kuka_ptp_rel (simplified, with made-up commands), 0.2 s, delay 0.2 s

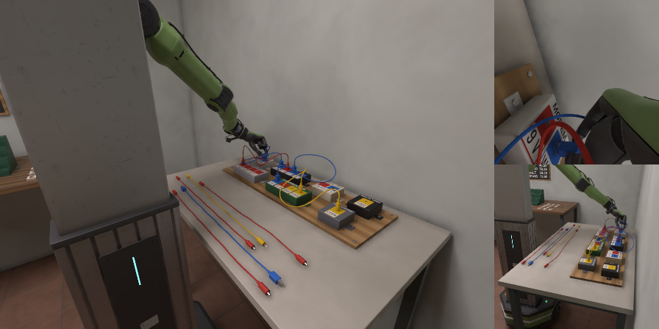R joints -3 49 45 -72 61, 152 -711 879, -66 -9 -75, 9 -100 5, 4, tips 15 36 124, 15 66 126, 7 44 64, -10 38 59. Torso joints 868. Base. Camera -697 47 1258, 74 -57 -36, -61 -79 -2

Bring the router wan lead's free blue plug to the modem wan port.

PTP_REL {A1 2.13, A2 0.23, A3 -2.34, A4 -0.70, A5 -1.43}
GRIP(14.4)
SET_thumb({thumb_x -0.1, thumb_y -2.6, thumb_z 0.1})
SET_index({index_x 0.0, index_y -2.1, index_z 0.0})
SET_middle({middle_x 0.0, middle_y -0.2, middle_z 4.5})
SET_ring({ring_x 0.0, ring_y 1.1, ring_z 2.6})
